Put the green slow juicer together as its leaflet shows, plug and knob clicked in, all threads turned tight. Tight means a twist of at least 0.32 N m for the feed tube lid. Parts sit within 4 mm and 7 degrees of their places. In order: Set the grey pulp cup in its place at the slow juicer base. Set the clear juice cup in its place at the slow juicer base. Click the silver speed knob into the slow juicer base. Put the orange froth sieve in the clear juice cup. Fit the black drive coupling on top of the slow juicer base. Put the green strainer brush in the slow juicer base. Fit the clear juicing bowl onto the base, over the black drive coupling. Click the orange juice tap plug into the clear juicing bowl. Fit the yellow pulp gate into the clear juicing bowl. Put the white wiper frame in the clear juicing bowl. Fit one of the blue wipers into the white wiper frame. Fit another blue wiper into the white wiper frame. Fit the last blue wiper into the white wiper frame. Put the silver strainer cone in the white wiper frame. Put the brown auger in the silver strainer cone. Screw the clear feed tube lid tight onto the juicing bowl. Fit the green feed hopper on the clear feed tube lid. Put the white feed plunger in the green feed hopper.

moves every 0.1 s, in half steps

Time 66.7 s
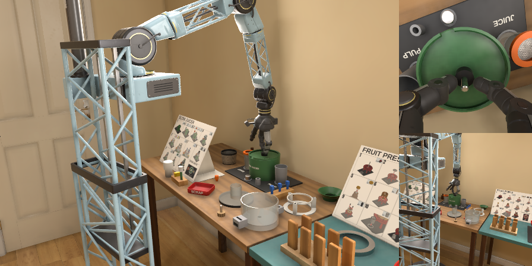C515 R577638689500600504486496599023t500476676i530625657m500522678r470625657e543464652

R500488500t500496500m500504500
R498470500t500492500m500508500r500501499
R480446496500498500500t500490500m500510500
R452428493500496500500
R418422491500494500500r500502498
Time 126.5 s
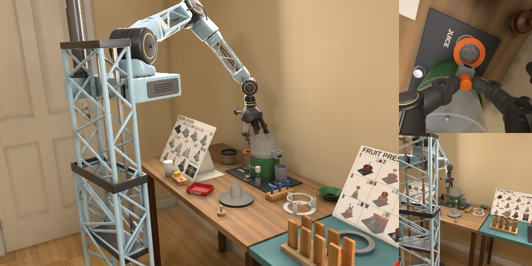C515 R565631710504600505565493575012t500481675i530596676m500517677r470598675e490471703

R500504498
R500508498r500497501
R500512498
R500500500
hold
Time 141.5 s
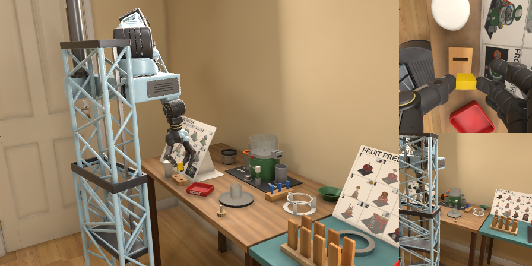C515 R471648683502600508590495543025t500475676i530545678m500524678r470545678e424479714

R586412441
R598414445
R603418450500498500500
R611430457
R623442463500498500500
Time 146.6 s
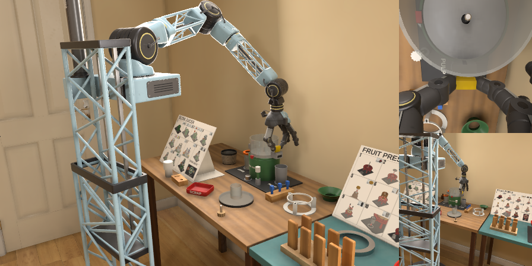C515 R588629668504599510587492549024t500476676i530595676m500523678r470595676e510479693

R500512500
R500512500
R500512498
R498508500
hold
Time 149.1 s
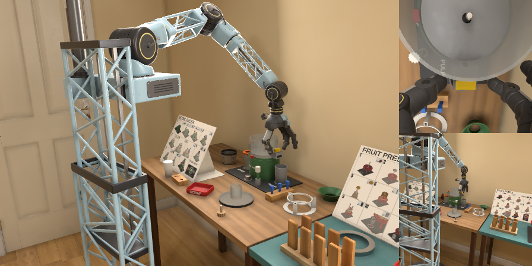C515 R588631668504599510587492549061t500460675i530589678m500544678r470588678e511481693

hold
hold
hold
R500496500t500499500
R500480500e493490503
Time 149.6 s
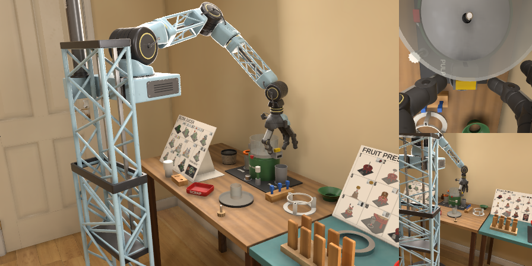C515 R588631668504599510587492549061t500460675i530589678m500544678r470588678e511480693

R499464492e489478502
R495460460e499470492
R492472423498504502500e516472481
R491494393498506502500e536486470
R490516378495508503500e547508468
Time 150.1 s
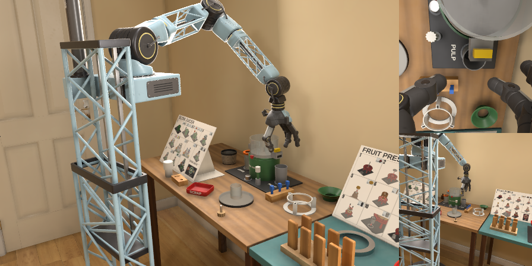C515 R587625652504600509588493547062t500459675i530589678m500544678r470588678e513475690

R487532374495508503500e553522465
R485534373493508503500e553530465
R486538375493510503500e554536463
R486540375493510503500e554542461
R487548380493508503500e557550456
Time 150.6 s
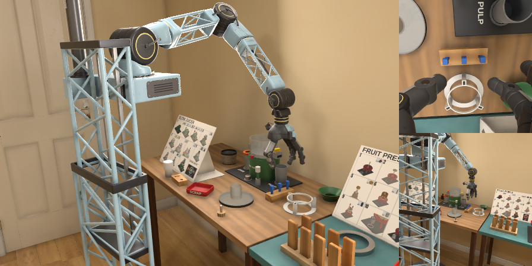C515 R583635621501600504592497540062t500459675i530589678m500544678r470588678e527483681

R487550382495508503500e558550452
R486554386496508501500e556558449
R487554392496506501500
R488550408496504501500
R491546429
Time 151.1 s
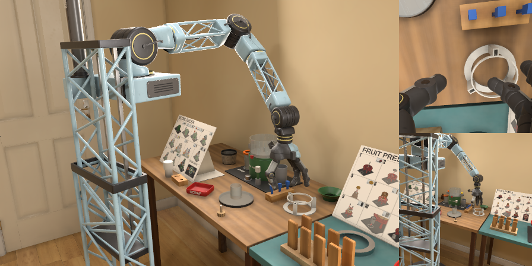C515 R580648595500600501594500535062t500459675i530589678m500544678r470588678e541496668

R495540458498502500500
R499534484
R500520498e500520502
hold
hold
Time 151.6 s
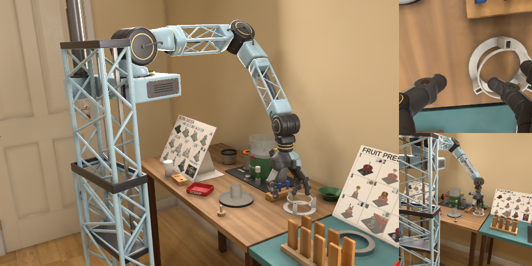C515 R580653591500600500594500535062t500459675i530589678m500544678r470588678e544503664

hold
hold
R500512500t500501500
R498524500
R498534500
R498536500
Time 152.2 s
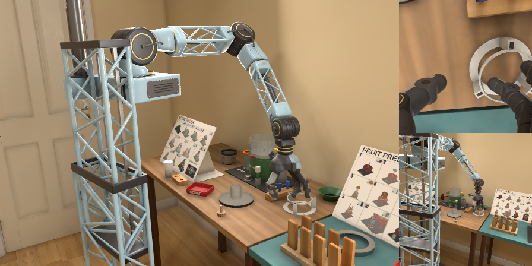C515 R580657591500600500594500535061t500460675i530589678m500544678r470588678e544505663

R500530500
R500522500
R500512500
hold
hold
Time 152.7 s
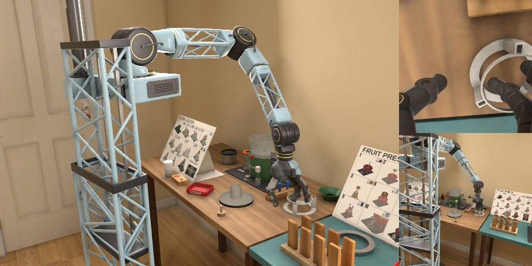C515 R580662591500600500594500535061t500460675i530589678m500544678r470588678e545509662

hold
Ri500504499m500491500r500503499
hold
Rm500491500
Rm500491500r500503500
Rm500491500
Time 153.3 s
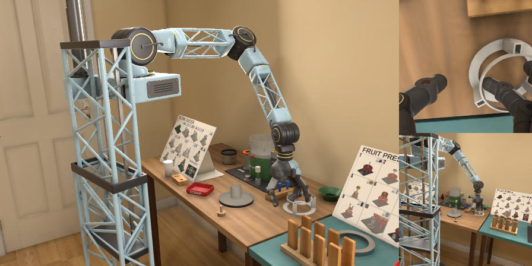C515 R580662591500600500594500535050t500460675i530593677m500534678r470593677e545509662

Rm500491500
Ri500501500m500491500
Rt500499500m500490499r500502499
Ri500504499m500489498r500504497
Ri500506498m500487496
R500502500500500500500i500508496m500487496r500506496
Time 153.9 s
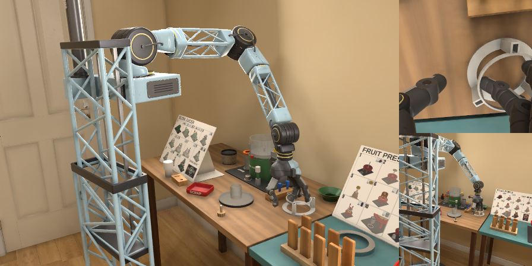C515 R580662591500600500594500535048t500459676i530591678m500530679r470590678e545509662

Ri500510495m500487496r500509496
hold
R500488500e494494509
R500466502
R497436514500498500500
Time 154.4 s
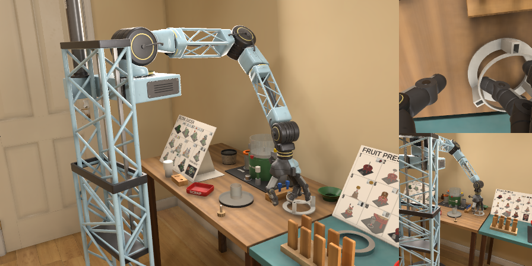C515 R580660591500600500594500535049t500459676i530592678m500531679r470592677e544507663

R495408536500496500500e471422537
R491392559500492500500e454406553
R488388579500488500500e437402564
R485392591500484502500e427406566
R484398599500482502500
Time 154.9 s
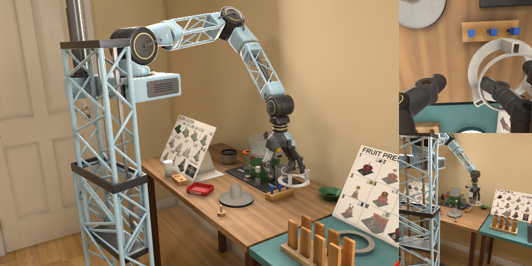C515 R577635606501600500591499542049t500459676i530592678m500531679r470592677e532485676

R483404605500478502500
R482408609500476500500e406416556
R484410609500474500500e403424551
R484412611500474502500e402428545
R483422617500472502500e406436538
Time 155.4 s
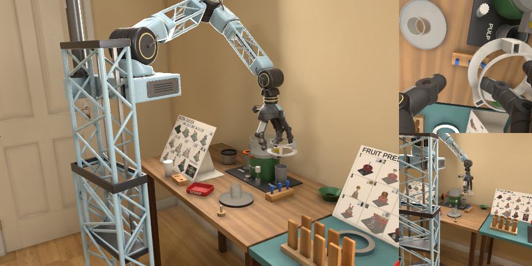C515 R573612633501600500580499560049t500459676i530592678m500531679r470592677e509464689

R481440625500470502500e406452538
R478464632502470500500e412472537
R478484634502472500500e420490536
R481500625500476500500e435504533
R484510609500482500500e448512529
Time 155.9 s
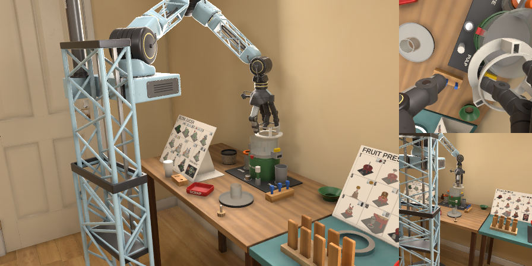C515 R568603665500600500563500577049t500459676i530592678m500531679r470592677e488458699

R488520577500490500500
R493528539502496500500
R498528510
R502516498
hold
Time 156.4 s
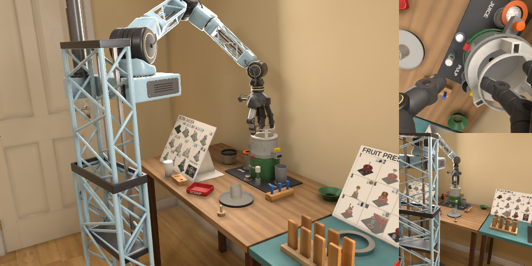C515 R566608675500600500560500580049t500459676i530592678m500531679r470592677e485462702

hold
hold
hold
R500502500
R498506500
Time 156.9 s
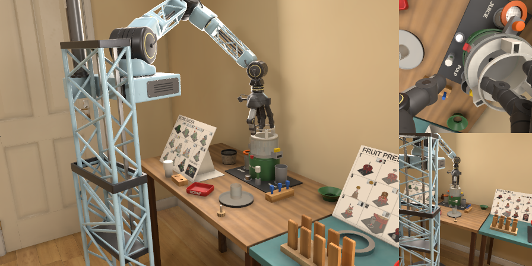C515 R566608675500600500560500580049t500459676i530592678m500531679r470592677e485462701

R498508500
R500510500
R500512500
R500512500
R500512500e497514508
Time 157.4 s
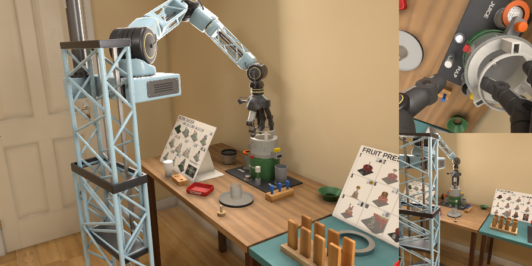C515 R566611675500600500560500580049t500459676i530592678m500531679r470592677e486463702

R500510498e497516508
R498512498498500500500e499512504
R500512500e504506501
R500512500e504506501
R500510500e504508501
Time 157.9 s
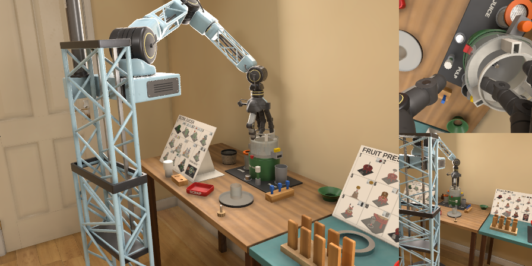C515 R566614675500600499560501580049t500459676i530592678m500531679r470592677e486466703

R500510500
R500510498
R500512498
R500512498
R500512500
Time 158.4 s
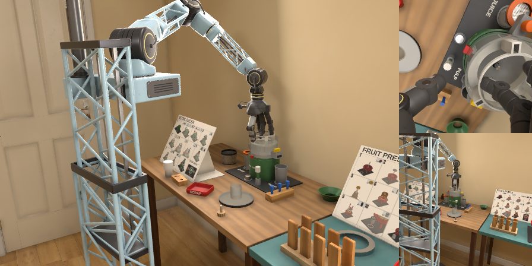C515 R566617675500600499560501580049t500459676i530592678m500531679r470592677e487468703

R500512500
R500512500
R500510500
R500510500
R500510500
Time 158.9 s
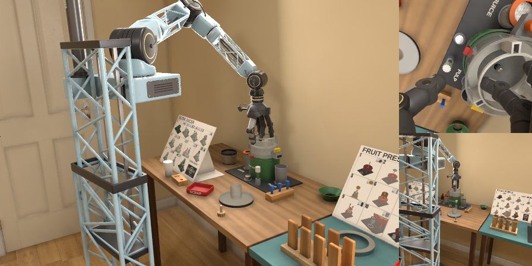C515 R566620675500600499560501580049t500459676i530592678m500531679r470592677e488470703

R500512500
R500512500e499510504
R500512500e499510504
R500510500e502510502
R500510500e504508501
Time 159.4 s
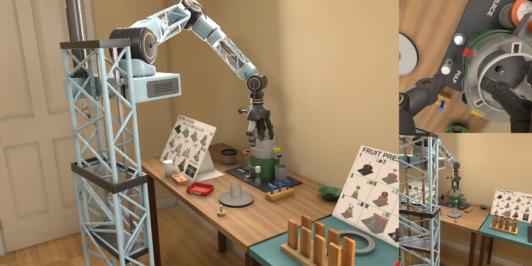C515 R566623675500600499560501580049t500459676i530592678m500531679r470592677e489473703

R500512498e504508501
R498512500e504508501
R498512500e504508501
R500510500e504508501
R500512498
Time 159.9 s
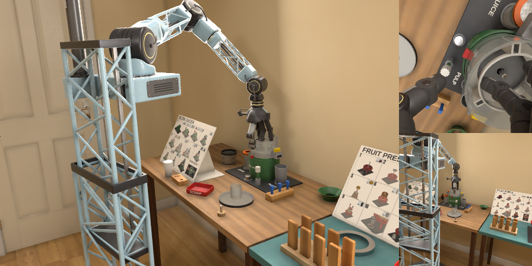C515 R566626675500600499560501580049t500459676i530592678m500531679r470592677e490475704

R500512500
R500512500
R500508500
hold
R500498500i500501499m500489498r500502500
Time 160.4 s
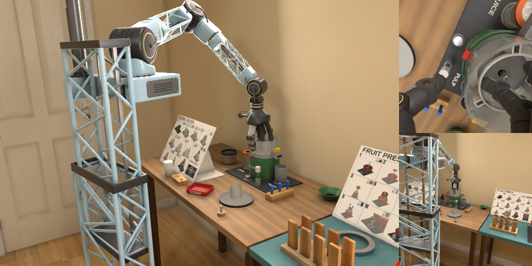C515 R566628675500600500560500580049t500459676i530592678m500531679r470592677e491476704

Ri500502499m500488498r500501501
Ri500503498r500500501
Rt500501500i500506497r500504499
Ri500509496r500507496
Ri500511495r500506496
Rt500508501i500502498m500509500r500505497
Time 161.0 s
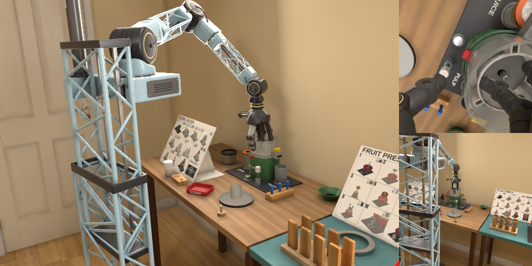C515 R566628675500600500560500580047t500460676i530591678m500529679r470590678e491476704

R500500498t500508500i500504497m500508499r500505497
Ri500505496m500508499r500505496
Ri500497500m500509500r500503497
Ri500491503m500504501r500498500
Ri500487505m500501501r500491503
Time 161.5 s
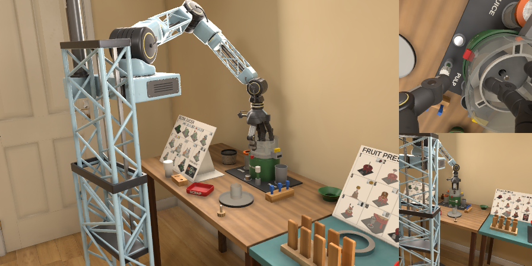C515 R566628675500600499560501580051t500467676i530591676m500541679r470594675e491476704

Ri500494503r500492503
R500500500i500499501m500499499
Rm500500499
Ri500502499
Rm500501499
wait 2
R500492500
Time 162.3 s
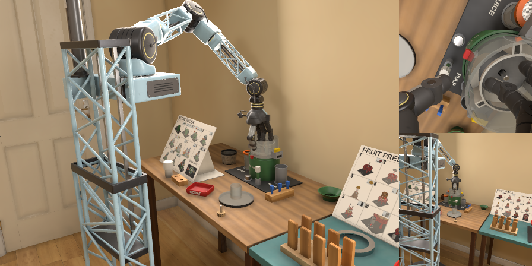C515 R566628675500600500560500580049t500468675i530586678m500540678r470587678e491476704

R500482500
R500466500
R500456500
R500454500e484468497
R500462500e484476499
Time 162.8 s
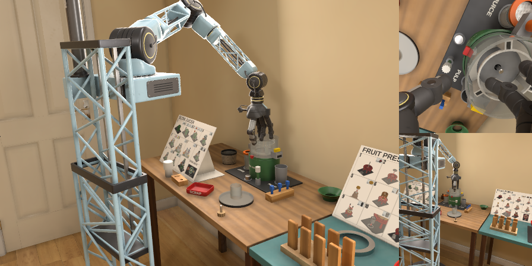C515 R566620675500600500560500580050t500468675i530586678m500540678r470587678e489470703

R500476500e490486500
hold
hold
hold
hold
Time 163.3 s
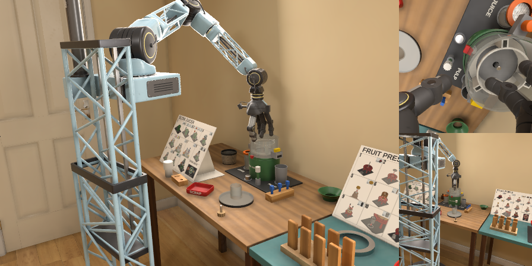C515 R566617675500600500560500580050t500468675i530586678m500540678r470587678e487468703

R509490483502514500500t500503500i500538479m500497500r500538479
R521482465504530503500t500504500m500493500
R532482447508552503500m500490500e547492474
R536494437511568506500t500504500m500488500e560500470
R536514435511578504500t500501500m500492500e569512468
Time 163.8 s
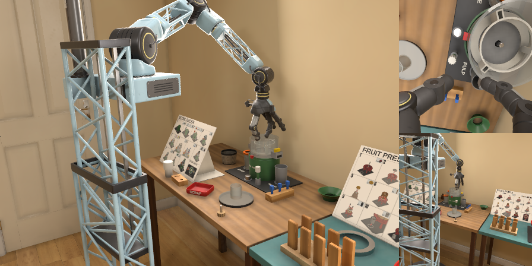C515 R571614666498600504582499557038t500471676i530623658m500532678r470624658e495467699

R535532439512580502500t500507499i500499501m500492498r500499501e573520467
R530546445512580500500t500501500i500501500m500499500r500501500e569524466
R528546446514582499500t500502500m500497500e565526467
R526546448513582496500t500504499i500499501m500493499r500499501e559524466
R526546448513580494500t500513496i500496504m500479493r500494505e555524467
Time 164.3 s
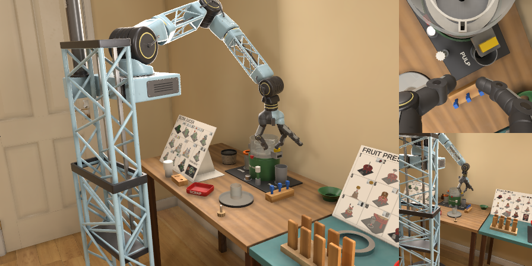C515 R579624653505599515599497490027t500474675i530623658m500524678r470625657e512472690

R526550448511580494500t500500501i500501499m500499501r500499500e548528472
R528550446510580492500i500503497r500502499e543532475
R531554443508580489500m500510504e538536479
R531558441506578489500t500496501e536542480
R531558441506568489500
